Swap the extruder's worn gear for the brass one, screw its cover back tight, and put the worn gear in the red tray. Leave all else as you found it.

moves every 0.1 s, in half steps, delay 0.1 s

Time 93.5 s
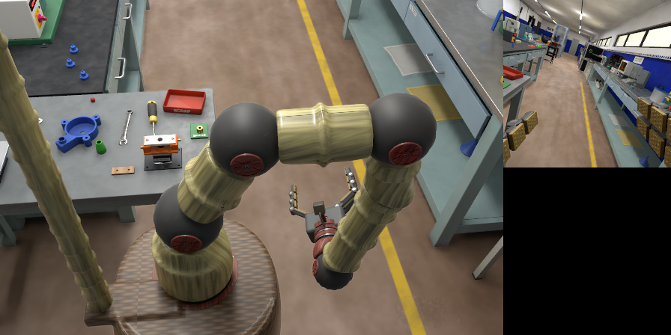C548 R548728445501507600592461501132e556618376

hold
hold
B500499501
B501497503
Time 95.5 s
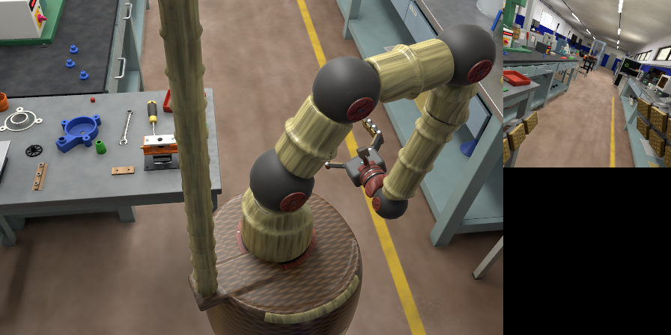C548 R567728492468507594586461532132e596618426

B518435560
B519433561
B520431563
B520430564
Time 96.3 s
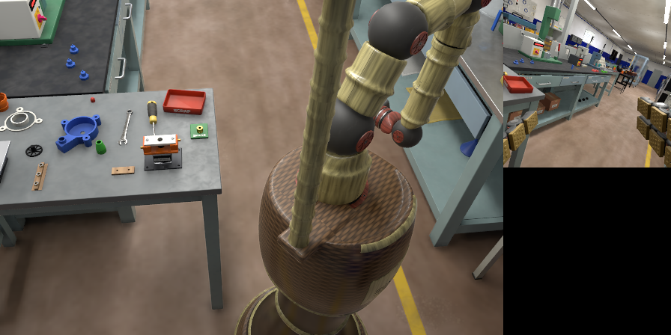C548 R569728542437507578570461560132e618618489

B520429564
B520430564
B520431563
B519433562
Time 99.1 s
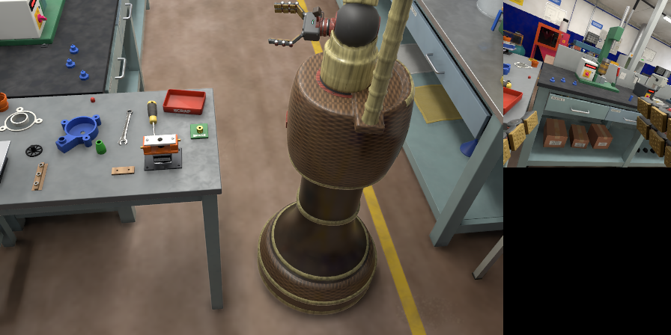C548 R522728630402507520516461591132e592618625

hold
R499498496502500499460
R483500486504496489460
R461504473507492481460
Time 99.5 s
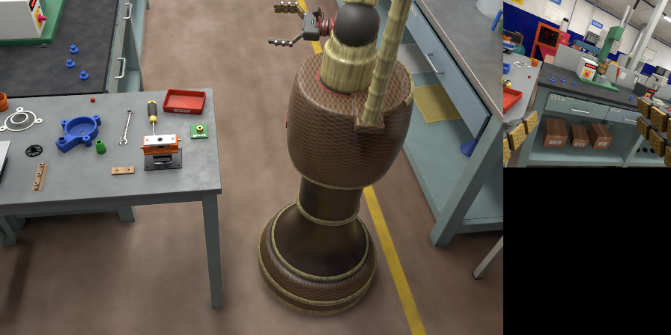C548 R522728630402507520515461591132e592618625

R433508457511484467500
R415514446513478460500
R404514439515474456460
R403514438515470456460
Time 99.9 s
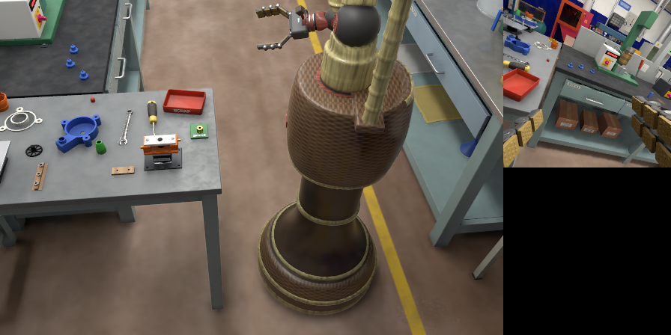C548 R508731621404528509495452588117e577608618

R403514441515466459460
R403514441512462461460
R404514442509460464460
R403514443507458465460
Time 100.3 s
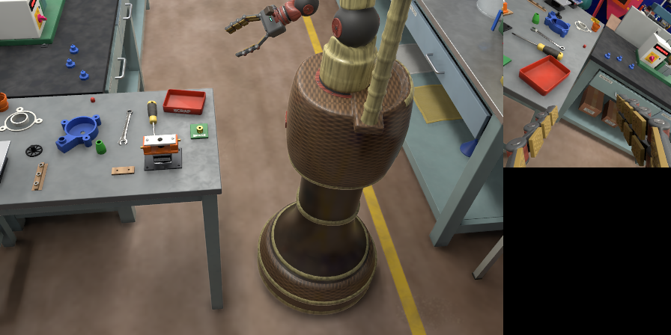C548 R488735609416554491460451578081e555595603

R400516443505456469465
R398518442504454473500
R398518442501452476500
R398518442498452479500
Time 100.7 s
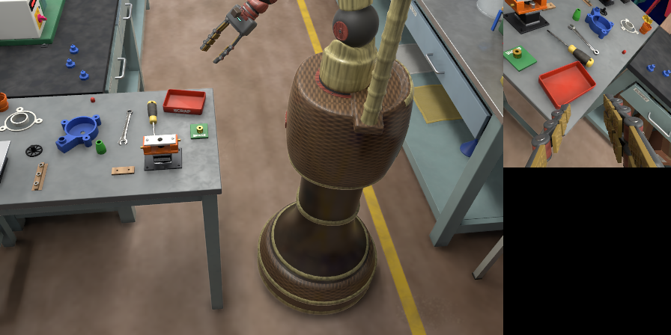C548 R468739597435570470429460559044e538590593

R398518442495450481500
R398520442491450484500
R397522443488450486500
R397524440485450489500
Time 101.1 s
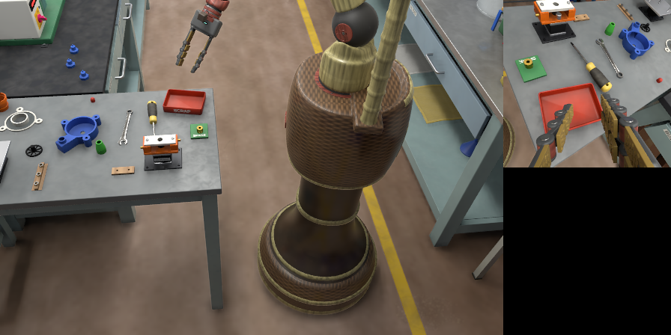C548 R448744585460576448409473531041e519596591

R399526439481450493500
R403530443478450495500
R416540450475454498500
R430546460473456499500
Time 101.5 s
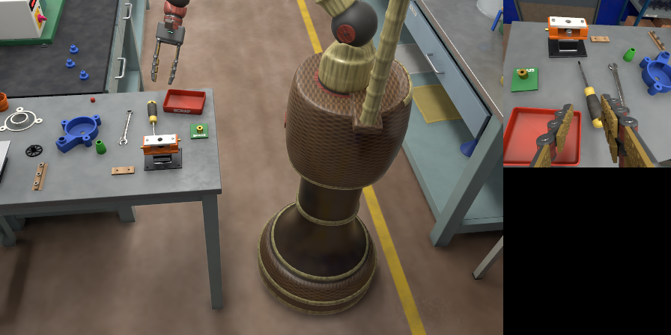C548 R427750574486569429402481500041e497615591

R454552473474464501500
R474554485476472502500
R495540494484484503500
hold
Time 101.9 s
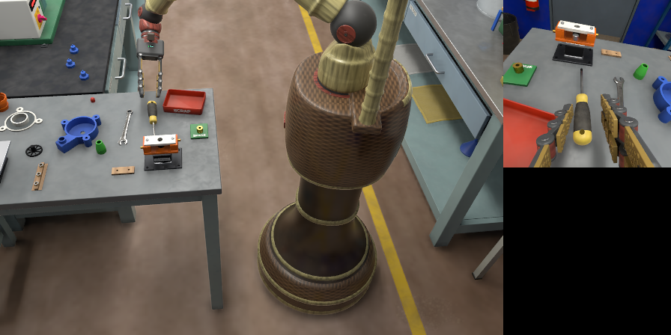C548 R419761569506556417404481480041e483642592

hold
hold
R502498499
R500502497500500500497
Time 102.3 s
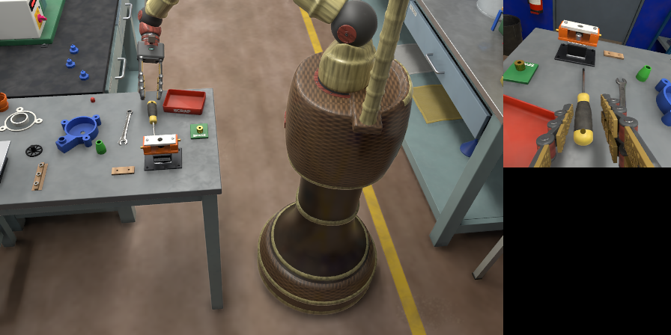C548 R419762569506555417404479479041e482647593

R505506493
R510512487
R510518481
R509522482
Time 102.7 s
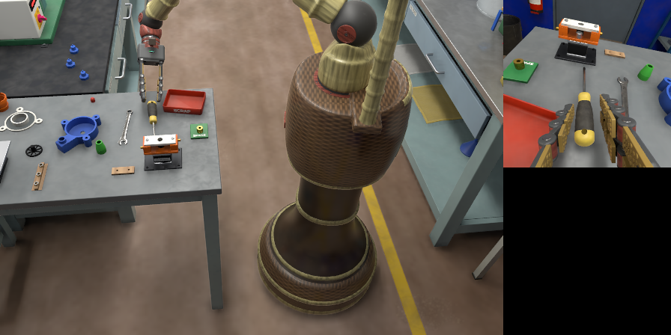C548 R420764568506555417404479479038e481648593

R505520488
R502514493
hold
hold
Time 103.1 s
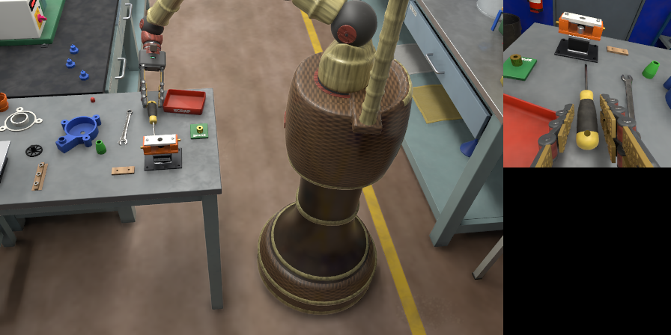C548 R420769566506555417404479479038e480650592

hold
hold
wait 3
R503494497
hold
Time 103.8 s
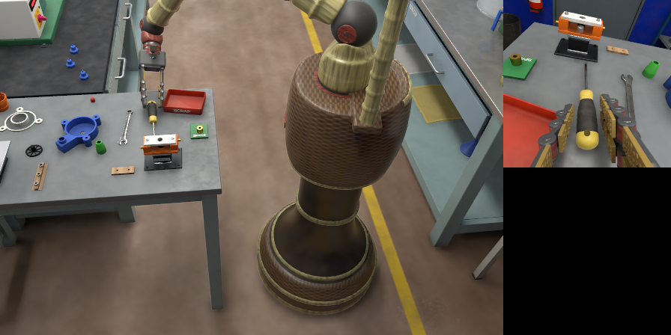C548 R420769566506555417404479479038e480650592

hold
hold
R500502497
R499508496
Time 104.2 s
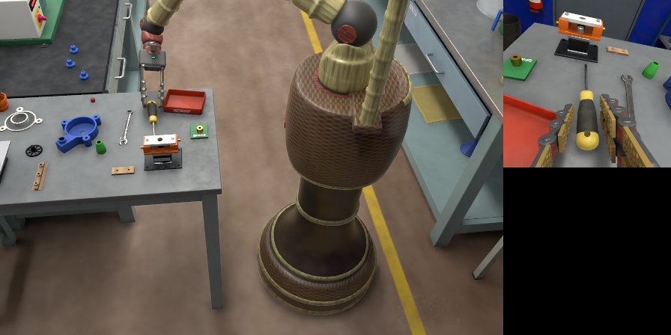C548 R420768566506555417404479479038e481650592

R499516496
R497518497
R497516497500498500500
R497512497
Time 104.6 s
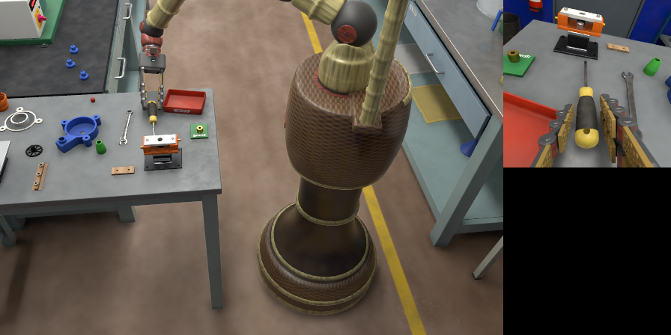C548 R420771565506555417404479479038e480653592

R499504498
R502500499
hold
R503496497500500500462
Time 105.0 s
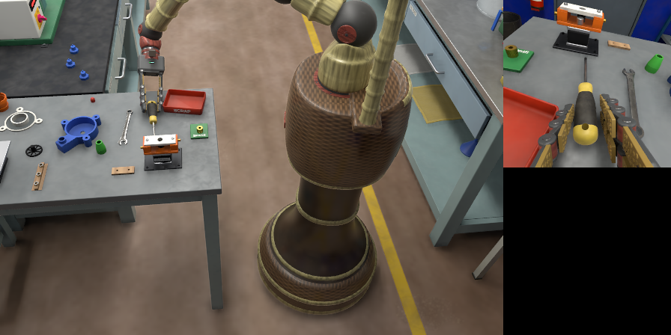C548 R419774565507555417405479478038e479656592

hold
hold
hold
hold
hold
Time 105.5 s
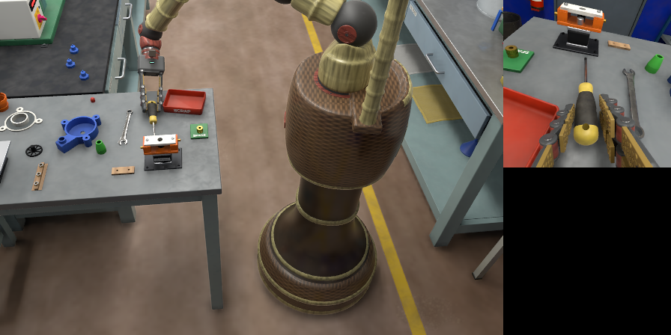C548 R419774565507555417405480478033e479656592

hold
hold
hold
hold
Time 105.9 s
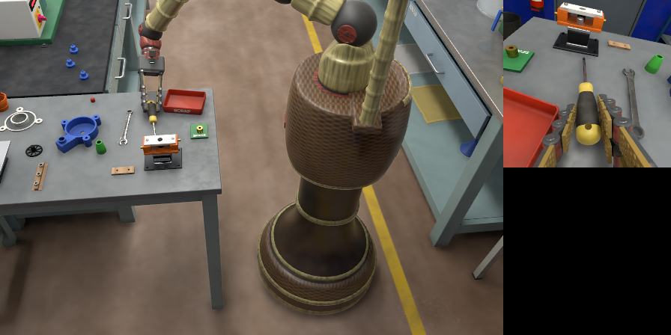C548 R419774565507555417405480478031e479656592

hold
hold
R503474497
R505448496503502497500
R505416496509504492500
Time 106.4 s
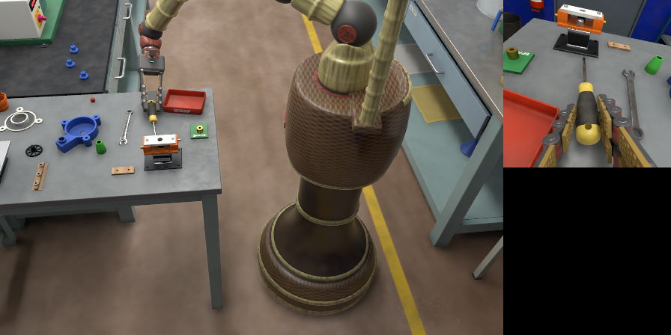C548 R419771565507555417404480479031e479655592

R509396495517506486500
R511384491523508478500
R511382485529512473500
R512386474535516468500
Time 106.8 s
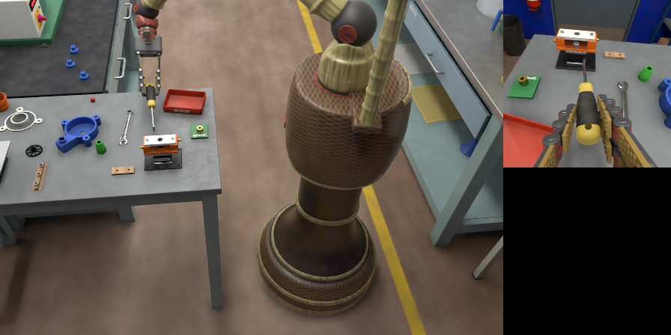C548 R421752564509564424402493482031e483634587

R513388463543522464500
R514396449547526463500
R514404439551528465500
R512416430553530466500
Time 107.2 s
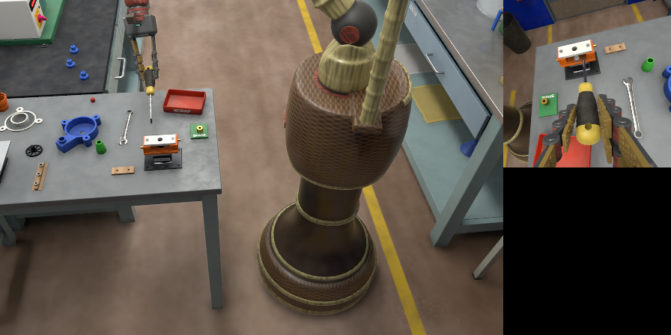C548 R423731557516582445402519500031e491610573

R509422424552530469500
R508428417552532472500
R506432411553534476500
R504436405556534479500
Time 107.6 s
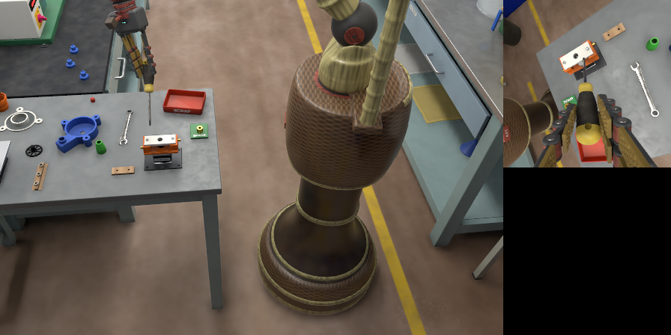C548 R425717542526593474410533530031e498597554

R506442401555534482500
R505452397555536485500
R502464394555536488500
R502482394555534490500
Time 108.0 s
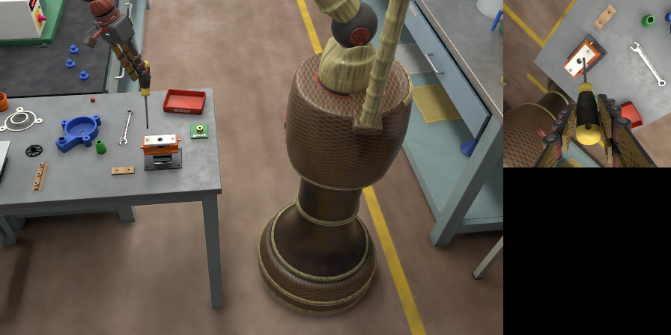C548 R425706522534594505425524562031e499595535

R501498402553530495500
R503516429541524496500
R504524458526516499500
R504516486510508499500
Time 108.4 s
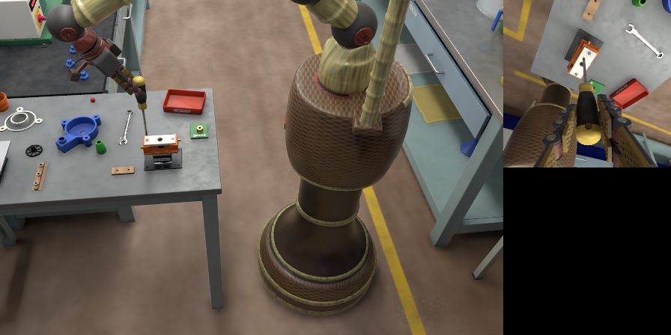C548 R425707504540587530438502579031e493605517

hold
hold
hold
hold
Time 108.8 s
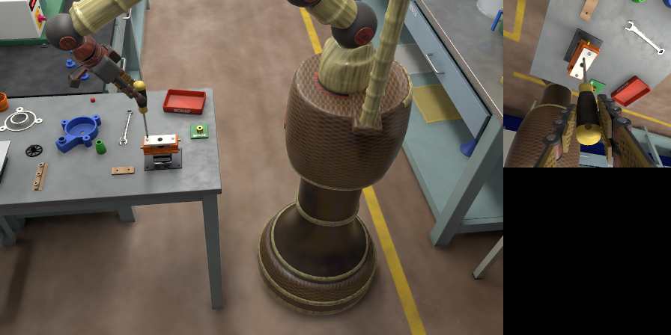C548 R425709503541586531440500580031e492608515

hold
hold
R502496506
hold
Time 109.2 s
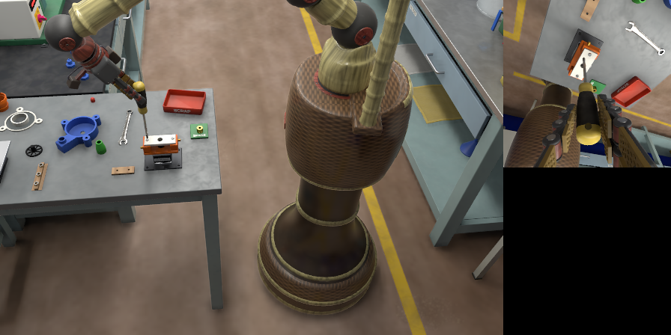C548 R425709503541586531440500580031e491608514

R504496505
hold
hold
hold
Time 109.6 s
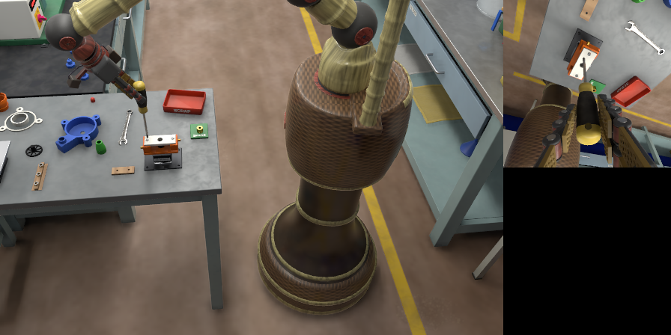C548 R425709503541586531440500580031e491608515

R498502510503500500500
R494508515504500502500
R495512512504500502500
R498508507
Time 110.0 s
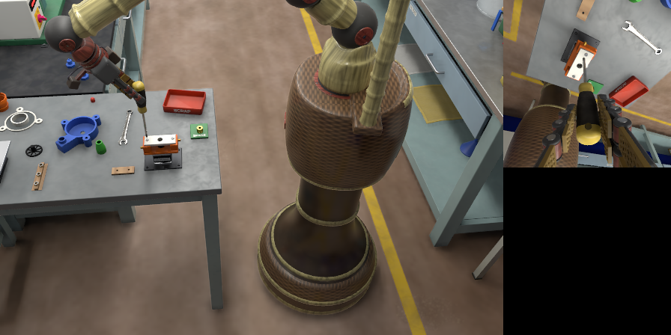C548 R424711505540586532440498580031e491609515

hold
R504498502
hold
hold
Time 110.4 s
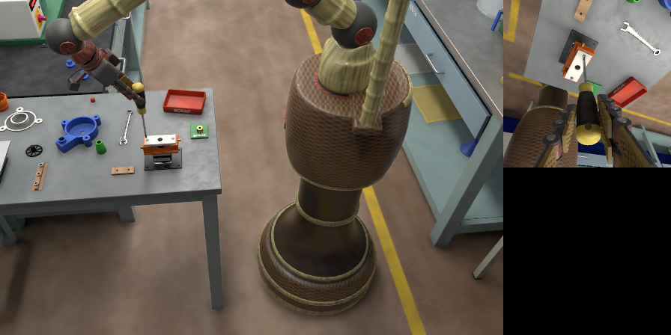C548 R424712505540586533440497580031e490610514

hold
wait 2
R505494503
hold
hold
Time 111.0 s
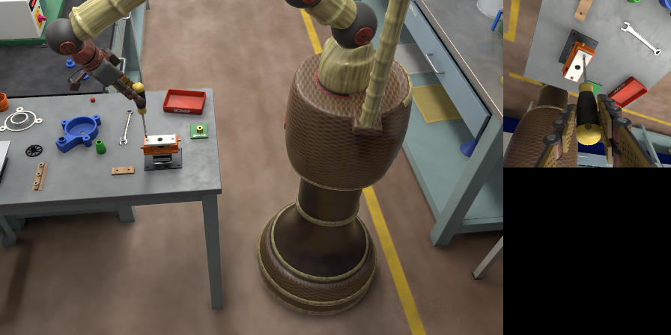C548 R424712505540586533440497580031e490610514

hold
hold
R501498502
R501500502
R501504502
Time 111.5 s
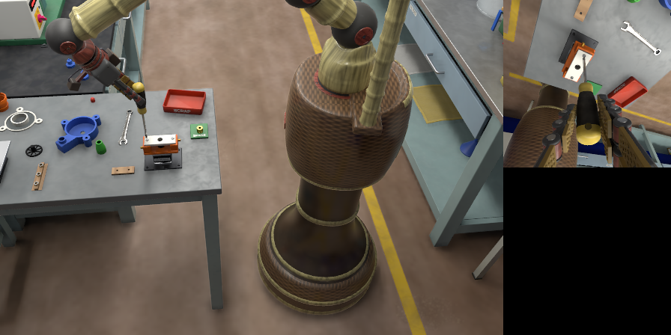C548 R424712505540586533440497580031e490610515

R503504503
R503504503
R503504503
hold
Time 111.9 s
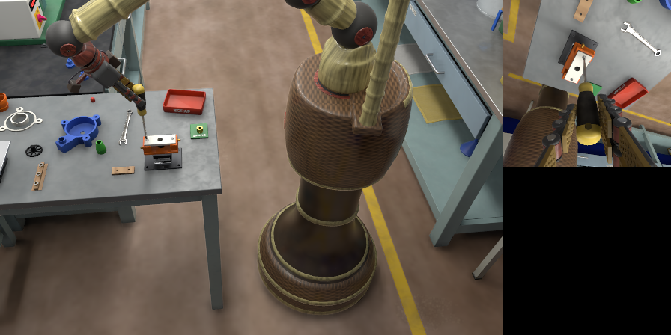C548 R424713505540586533440497580031e490611514

R504500502
hold
hold
R501500502497500505500
R503502503494502508500
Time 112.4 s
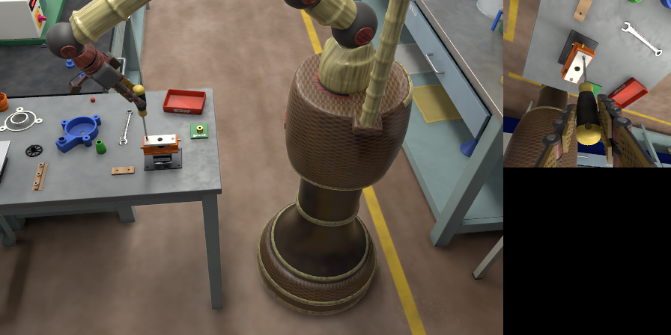C548 R424714505540585533440497580031e489611514

R503502503489504515500
R503500503482504523500
R503500503478506529500
R502500506477506532500
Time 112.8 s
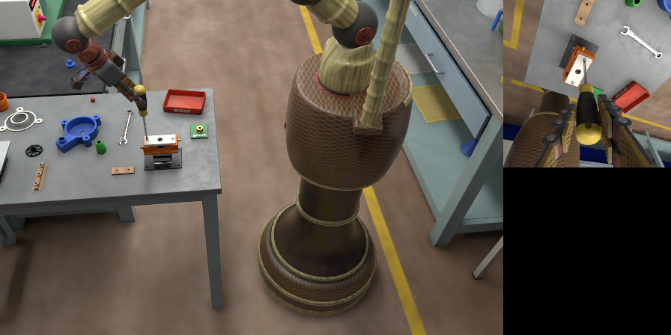C548 R424714506535589528441498581031e492606517

R504500507479508534500
R502500506479508534500
R502500506480508535500
R504502507482506534500
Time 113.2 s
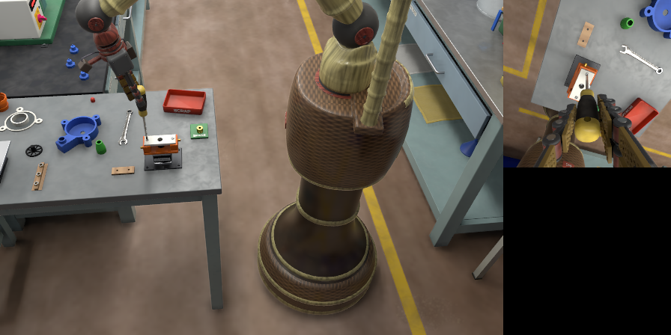C548 R425713506517598512446499584031e503593523

R506502508485504529500
R507502505490504522500
R503504503493502514500
hold
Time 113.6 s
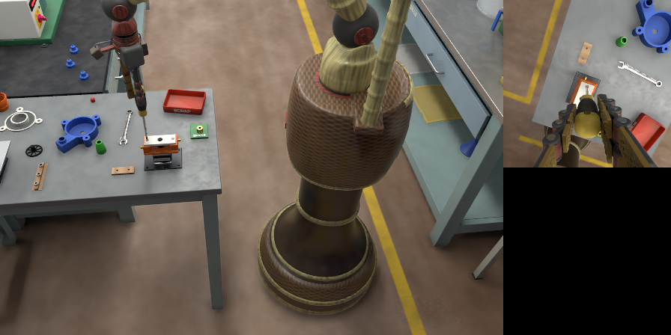C548 R426713507501600501449499586031e512585528

hold
hold
R503504503
hold
